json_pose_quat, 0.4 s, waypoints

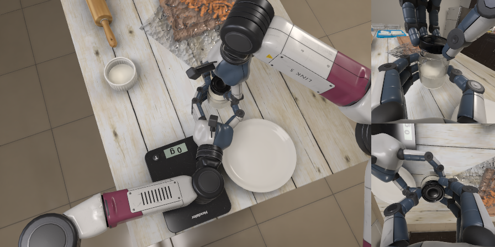R 680 -157 166, 5 6 -100, 99 12 6, 43, tips 0 -31 144, 23 19 146, 0 30 146, -23 19 146. L 674 -156 105, 85 -51 -14, -51 -86 0, 52, tips 0 35 144, 23 -35 146, 0 -34 146, -23 -33 146. Camera 407 28 830, 30 -10 -95, -35 -94 -1
{"right": {"position": [0.680, -0.157, 0.166], "rotation": [0.001, 0.663, 0.748, 0.040], "gripper": 0.043, "thumb": [0.000, -0.031, 0.144], "index": [0.023, 0.019, 0.146], "middle": [0.000, 0.030, 0.146], "ring": [-0.023, 0.019, 0.146]}, "left": {"position": [0.674, -0.156, 0.105], "rotation": [0.175, 0.729, -0.200, 0.631], "gripper": 0.052, "thumb": [0.000, 0.035, 0.144], "index": [0.023, -0.035, 0.146], "middle": [0.000, -0.034, 0.146], "ring": [-0.023, -0.033, 0.146]}}

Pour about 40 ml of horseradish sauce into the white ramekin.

{"right": {"position": [0.679, -0.159, 0.164], "rotation": [0.010, 0.663, 0.749, 0.000], "gripper": 0.028, "thumb": [0.000, 0.000, 0.133], "index": [0.023, 0.003, 0.140], "middle": [0.000, 0.009, 0.140], "ring": [-0.023, 0.003, 0.140]}, "left": {"position": [0.673, -0.156, 0.106], "rotation": [0.175, 0.728, -0.202, 0.631], "gripper": 0.037, "thumb": [0.000, 0.002, 0.133], "index": [0.023, -0.017, 0.143], "middle": [0.000, -0.016, 0.142], "ring": [-0.023, -0.014, 0.142]}}
